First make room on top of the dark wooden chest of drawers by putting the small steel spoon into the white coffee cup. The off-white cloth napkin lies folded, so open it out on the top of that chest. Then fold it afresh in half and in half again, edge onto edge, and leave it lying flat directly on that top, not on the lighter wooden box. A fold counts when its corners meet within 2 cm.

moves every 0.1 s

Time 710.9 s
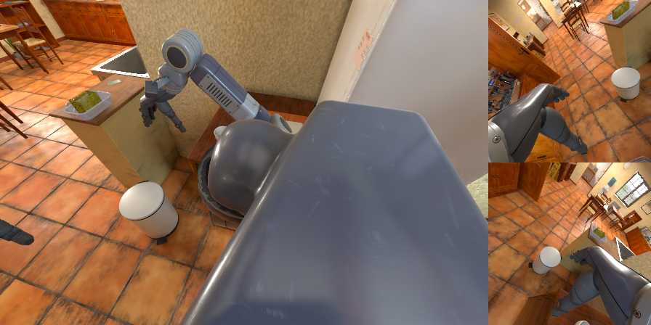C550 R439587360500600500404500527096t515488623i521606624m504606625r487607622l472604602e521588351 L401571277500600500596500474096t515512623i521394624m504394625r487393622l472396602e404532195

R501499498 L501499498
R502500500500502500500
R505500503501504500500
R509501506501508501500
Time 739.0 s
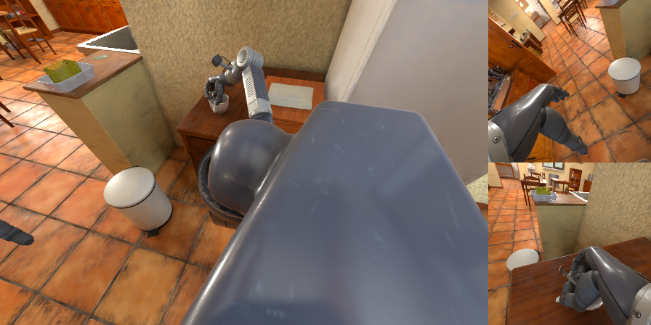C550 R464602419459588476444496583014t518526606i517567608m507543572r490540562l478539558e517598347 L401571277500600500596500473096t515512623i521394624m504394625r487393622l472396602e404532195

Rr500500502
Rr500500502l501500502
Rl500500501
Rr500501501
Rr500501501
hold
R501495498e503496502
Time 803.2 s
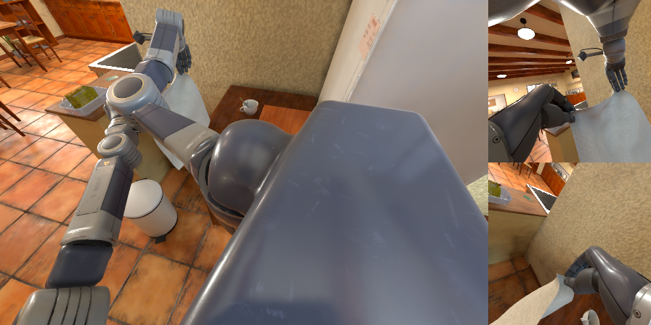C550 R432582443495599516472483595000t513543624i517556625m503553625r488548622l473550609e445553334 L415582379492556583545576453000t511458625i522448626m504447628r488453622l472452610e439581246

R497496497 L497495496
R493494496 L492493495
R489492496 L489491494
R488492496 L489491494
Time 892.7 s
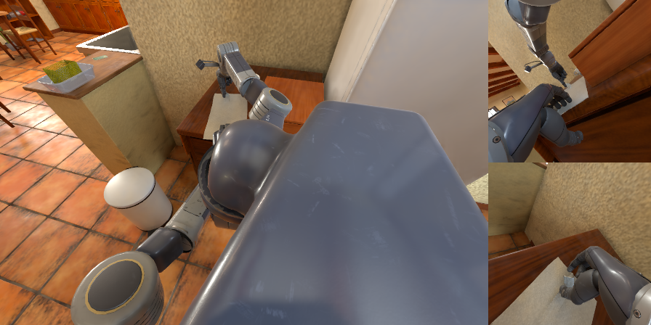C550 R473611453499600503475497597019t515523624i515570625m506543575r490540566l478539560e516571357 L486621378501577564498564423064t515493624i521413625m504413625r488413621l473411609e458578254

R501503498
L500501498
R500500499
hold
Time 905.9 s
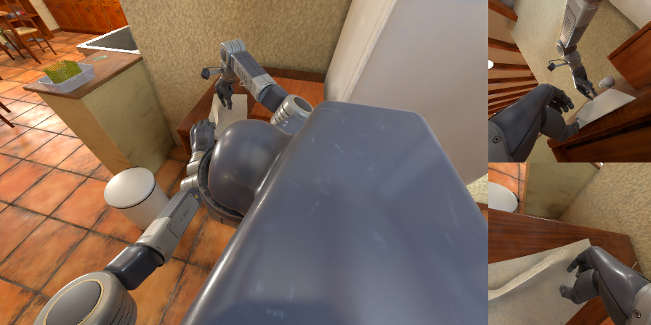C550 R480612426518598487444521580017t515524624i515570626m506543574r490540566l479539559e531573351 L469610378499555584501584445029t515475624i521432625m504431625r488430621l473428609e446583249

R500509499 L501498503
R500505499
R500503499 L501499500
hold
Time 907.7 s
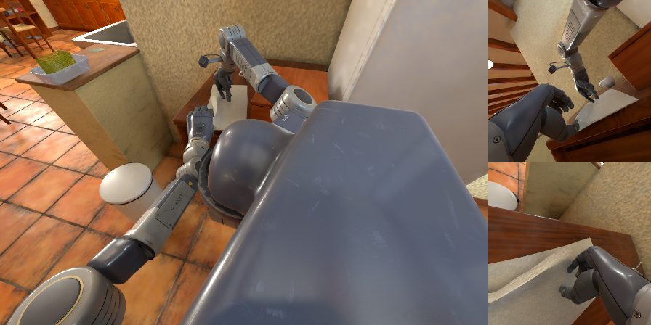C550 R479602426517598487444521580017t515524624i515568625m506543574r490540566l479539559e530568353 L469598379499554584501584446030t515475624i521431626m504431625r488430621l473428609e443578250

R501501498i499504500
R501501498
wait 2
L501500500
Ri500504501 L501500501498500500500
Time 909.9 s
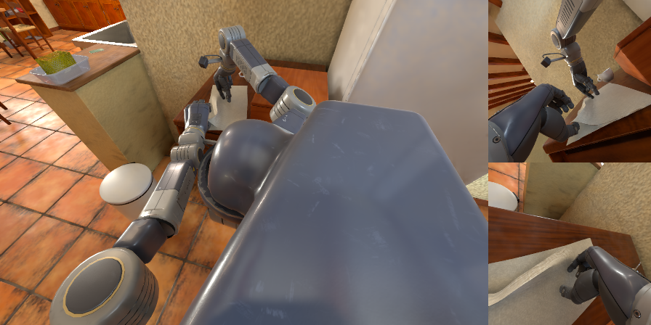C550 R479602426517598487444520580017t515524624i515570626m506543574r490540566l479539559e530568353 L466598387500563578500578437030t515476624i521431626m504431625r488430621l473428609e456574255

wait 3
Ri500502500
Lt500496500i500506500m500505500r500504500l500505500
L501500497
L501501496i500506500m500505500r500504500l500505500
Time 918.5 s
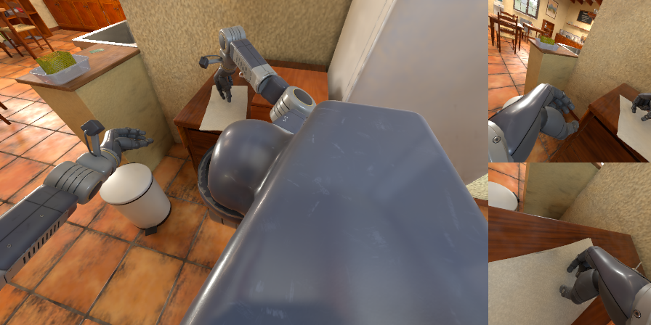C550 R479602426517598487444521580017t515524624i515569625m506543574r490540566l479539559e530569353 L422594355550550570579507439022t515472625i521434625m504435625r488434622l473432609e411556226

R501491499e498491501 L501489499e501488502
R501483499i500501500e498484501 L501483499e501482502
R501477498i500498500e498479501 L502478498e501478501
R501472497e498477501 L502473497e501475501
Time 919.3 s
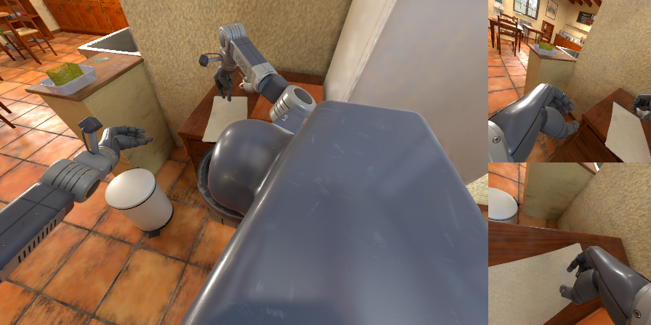C550 R480601426518598487444521580017t515524624i515570626m506543574r490540566l479539559e530567353 L423592354550550570579507439022t515472625i521434625m504435625r488434622l473432609e411553226

R501479498e498480501 L501479498e501480502
R501477498e498479501 L502477498e501479502
R501477499e498478501 L502477498e501478502
R501478499e498478501 L502478498e501478502
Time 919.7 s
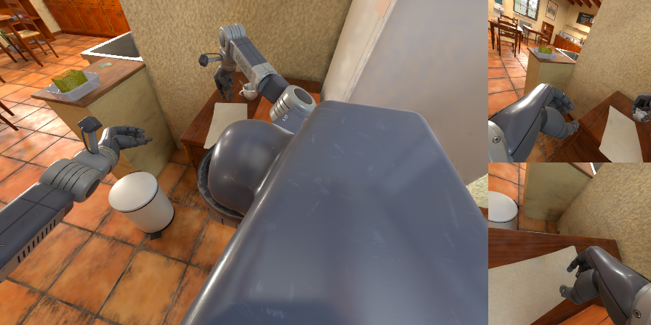C550 R480601426518598487444521580017t515524624i515570626m506543574r490540566l479539559e530567353 L422592354550550570579507439022t515472625i521434625m504435625r488434622l473432609e411553225

R501478498e499479501 L501479498e501479502
R500481498e499482501 L501482498e501481502
R501483499e498484501 L501484498e501484502
R501485499e498485500 L502485498e501486502
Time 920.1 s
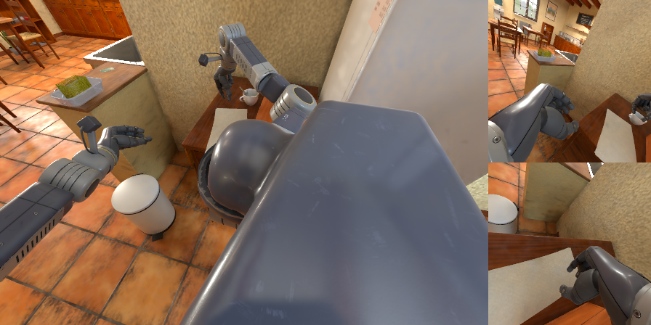C550 R480601426518598487444521580017t515524624i515570626m506543574r490540566l479539559e530567353 L422592354550550570579507439022t515472625i521434625m504435625r488434622l473432609e411554225

R501489498e499487500 L502489498e501489502
hold
hold
hold
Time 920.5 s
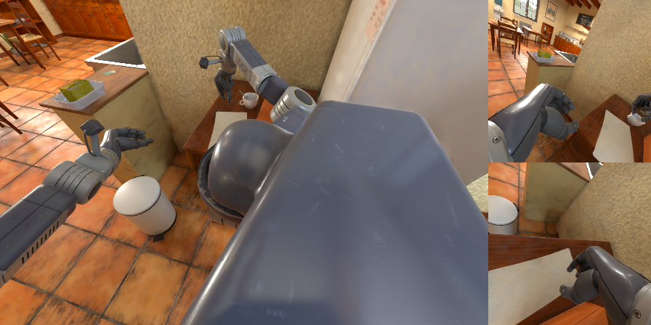C550 R480603426518598487444521580017t515524624i515570626m506543574r490540566l479539559e531569353 L422594354550550570579507439022t515472625i521434625m504435625r488434622l473432609e411555226

hold
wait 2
Rt500495501i500506501m500500505r500500501
Rt500484502i500516502m499504522r499499515l501497507
Rt500472500i503527500m497527543r498510540l501501528
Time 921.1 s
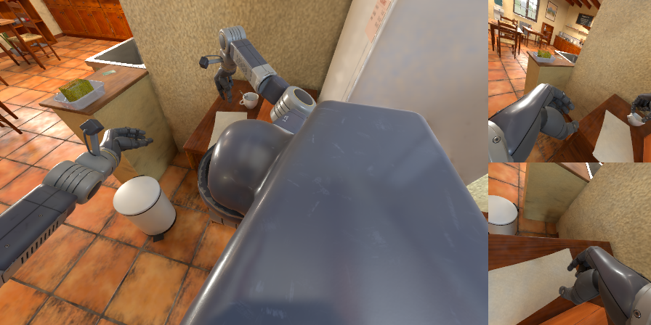C550 R480602426518598487444521580026t515519626i515577627m506543582r490539570l479538561e531568353 L422593354550550570579507439022t515472625i521434625m504435625r488434622l473432609e411555226

Rt500470498i504525498m497549543r496545553l497527546
Rt500479497i505519497m499557526r498560538l492557538
Rm501532508r499553514l492556516
Ri502504499m501518500r501525500l497536496
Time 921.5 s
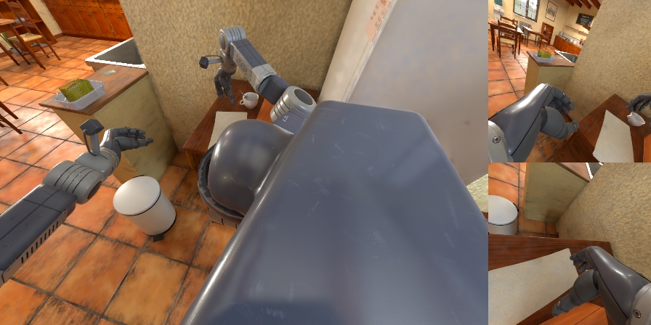C550 R480602426518598487444521580096t515489623i520604625m504599626r487595623l472588610e531568353 L422593354550550570579507439022t515472625i521434625m504435625r488434622l473432609e411555225

Rr500512498l500516493
R501499498501501500500t500504501i500495500m500495499r500497499l501493502
R501500494502502501500t500511501i500488501m500489500r500490499l500488503
R501503488504504502500t500515501i500487500m500488500r500489500l500489503
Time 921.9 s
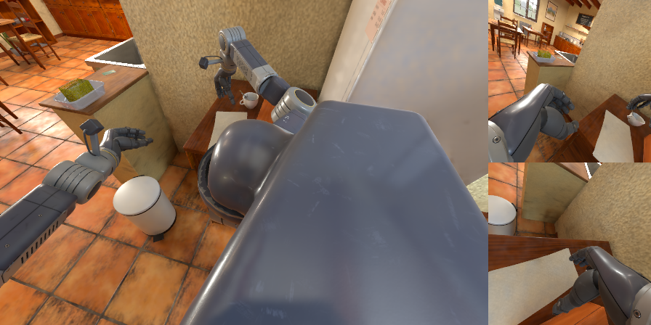C550 R480603425517598488445520581090t515493624i521598625m504598625r487598622l473588609e532569352 L423593354550550570579507439022t515472625i521434625m504435625r488434622l473432609e411555225

R502506480508507504500t500512500i500488500m500488500r500488500l499498500
R503508473511509506500t500511500i500488500m500488500r500488500l499502499
R501509468512510507500t500511500i500489500m500488500r500488500l499503498e518546473
R500510467512510507500t500506500i500497500m499500500r500495500l499501498e496570470
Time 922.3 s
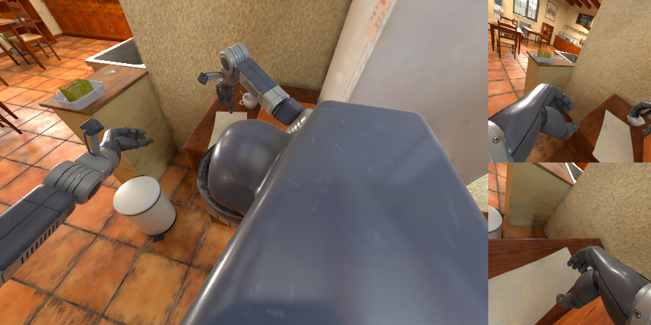C550 R480607415508600501455503589059t515509625i521582625m504583625r487583622l473582611e542583343 L423593354550550570579507439022t515472625i521434625m504435625r488434622l473432609e411555226

R501510468513511507500t500501500i500497500m500497500r500497500l499504498e479579466
R502511469512512506500t500501500m500499500l499500498e471573461
R502511469512512506500t501509499i500494499m500495499l500499499e467562456
R502512468512511506500t500503500i500499500m500498500e465554449
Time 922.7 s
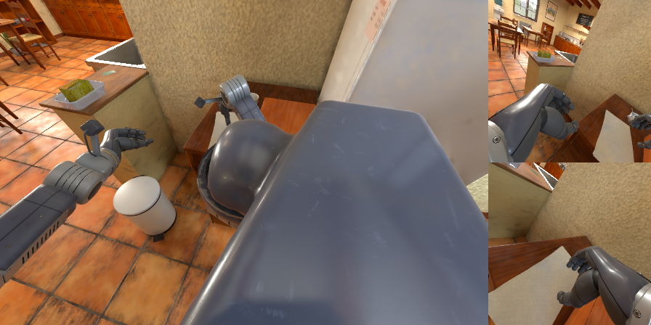C550 R480612403499598520472481594051t515513624i521578625m504580625r487580622l472583609e531615325 L422594354550550570579507439022t515472625i521434625m504435625r488434622l473432609e411555226

R502513469512511506500t500506500i500497500m500497500e461548442
R501515470512511505500t500498500i500502500m500500501e457540435
R499519472512509503500t500498500e454530429
R497522474511508502500m500501500e451518424
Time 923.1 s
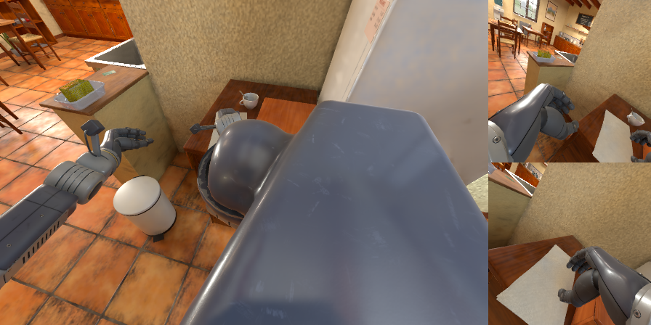C550 R480618391496592538489462592048t515516624i521578625m504579626r487580622l473582609e513633296 L423594355550550570579507439022t515472625i521434625m504435625r488434622l473432609e411555226

R497525474510509501500e451505420
R497529475510509501500e459493420
R497531476511509500500e472484427
R497531479509507499500e486483445
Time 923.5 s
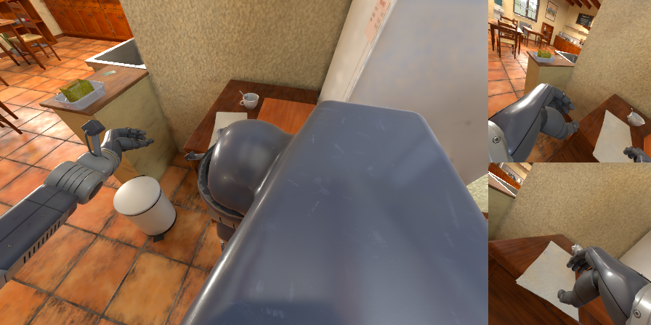C550 R479630382501585553502447585050t515514624i521579625m504579625r487580622l473582609e495631262 L423594355550550570579507439022t515472625i521434625m504435625r488434622l473432609e411556226

R497528484506504500500e495486464
R498522491503502500500e500492481
R500515496e502497493
R501507499
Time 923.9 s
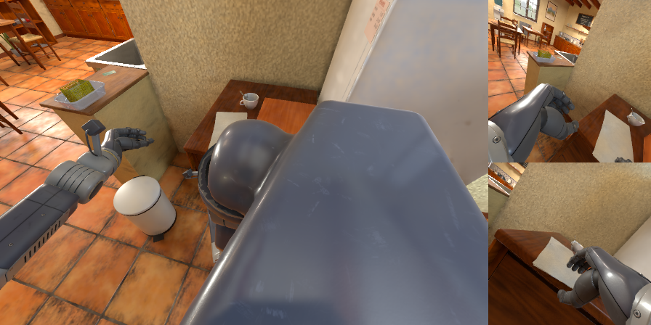C550 R478640378504582557505443582050t515514624i521579625m504579625r487580622l473582609e494627252 L423594355550550570579507439022t515472625i521434625m504435625r488434622l473432609e411556227

hold
hold
hold
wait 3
R501499500
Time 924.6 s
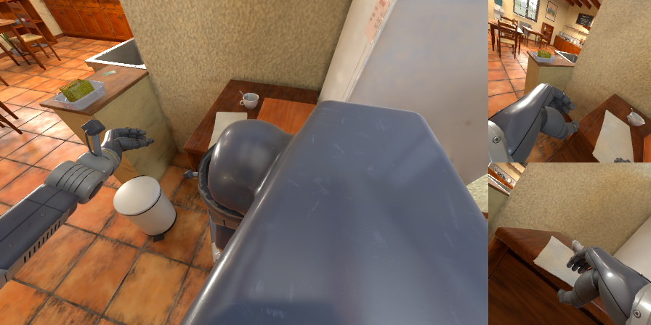C550 R478641378504582557505443582050t515514624i521579625m504579625r487580622l473582609e494627252 L423594355550550570579507439022t515472625i521434625m504435625r488434622l473432609e411556226

hold
R501499499
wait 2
R501500498
R502502497
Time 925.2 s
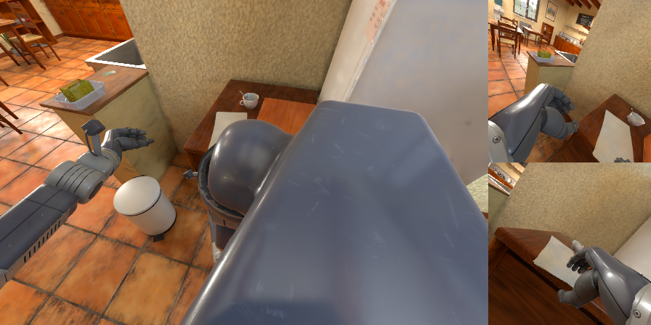C550 R478641378504582557505443582050t515514624i521579625m504579625r487580622l473582609e494627252 L423594355550550570579507439022t515472625i521434625m504435625r488434622l473432609e411556226

R502506497
R502509496e502498496
R502509497501499500500e504499497
R501508498e503500498
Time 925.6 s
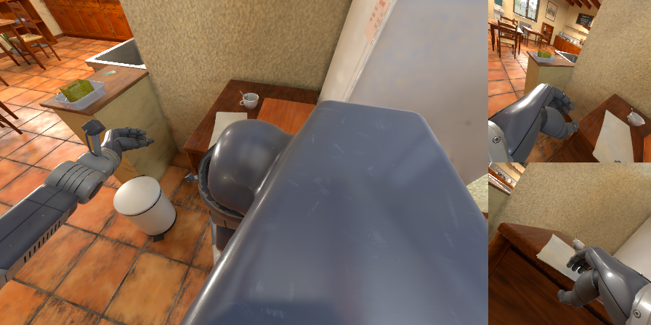C550 R478644377504582557505443582050t515514624i521579625m504579625r487580622l473582609e495626250 L423594355550550570579507439022t515472625i521434625m504435625r488434622l473432609e411556226

R501506498500500500500e501500500
R501503499
R501501499
hold
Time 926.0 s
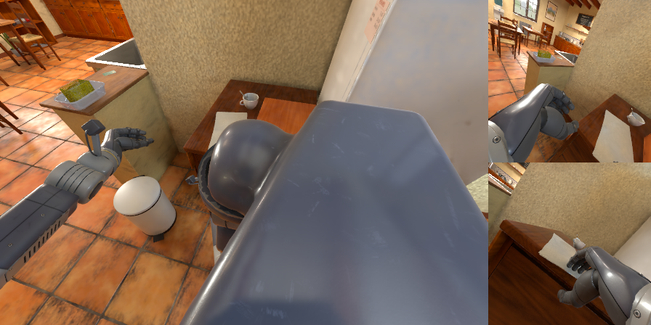C550 R478646377503582558505442581050t515514624i521579625m504580625r487580622l473582609e495626250 L423594355550550570579507439022t515472625i521434625m504435625r488434622l473432609e411556227

R501501497m500499500
R501500496i500500501
R501500495
R500500494i501499501
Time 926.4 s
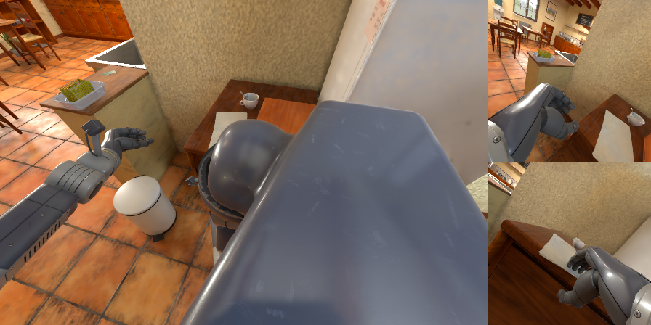C550 R478646376503582558505442581052t515514624i521581626m504581625r487580622l473582609e495625249 L423594355550550570579507439022t515472625i521434625m504435625r488434622l473432609e411556226

Rm500497500
Ri501497500
hold
Ri500497499m500497499
Rt500503500i500495499m500495499r500497500l500496500
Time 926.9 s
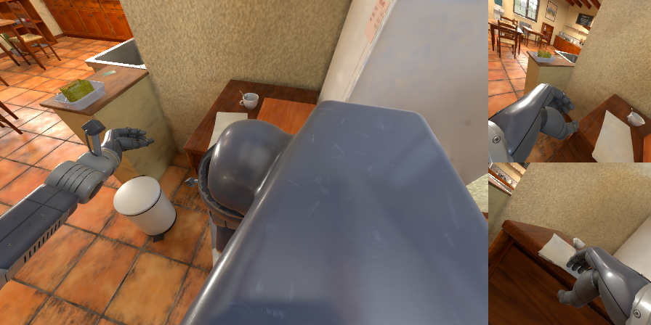C550 R478646375503582558505442581051t515514624i521580626m504580625r487580622l473582609e494625248 L423594355550550570579507439022t515472625i521434625m504435625r488434622l473432609e411556227

R501500500t500505500i500494500m500494500r500495500l500494500
R501499501m500495500r500495500l500494500
R501499501t500504500i500495500m500495500r500495500l500494500
R501499501t500504500i500494500m500494500r500495500l500494500
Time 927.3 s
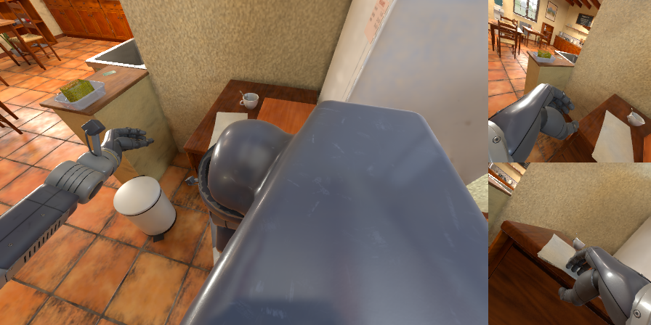C550 R478645376503581558505442581042t515519624i521576626m504577626r488575622l473575609e495625249 L423594355550550571579507439022t515472625i521434625m504435625r488434622l473432609e411556227

R501499502t500504500i500494500r500495500l500495500
R501499502t500504500i500494500m500494500r500495500l500495500
R501499501t500504500i500493500m500494500r500495500l500495500
R501499502t500504500i500493500m500494500r500495500l500495500
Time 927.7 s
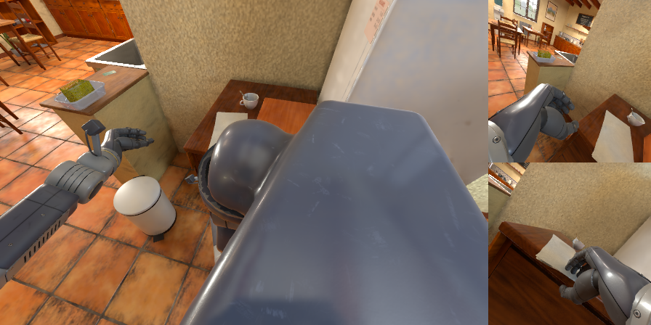C550 R478644377503581558505442581031t515524624i522570626m504571626r488567622l472567609e496626250 L423594355550550570579507439022t515472625i521434625m504435625r488434622l473432609e411556227

R501499502t500504500i500492499m500494499r500495500l500495500
R501499502t500505500i499491499m500494499r500495500l500495500
R501499502t500505500i499492499m500494499r500495500l500495500
R501499501t499505500i500493499m500495500r500495500l500495500
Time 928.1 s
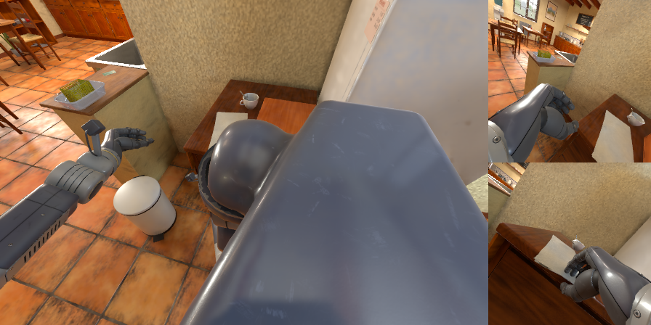C550 R478643378503581558505442581019t516530625i521564626m504564625r488561622l472561609e496627252 L423594355550550570579507439022t515472625i521434625m504435625r488434622l473432609e411556227

R501498500t499505500i500498499m500495500r500495500l500495500
R501497500t500505500m500495500r500495500l500495500
R501496500t500505500m500494500r500495500l500495500
R501496500t500505500m500494499r500494500l500495500
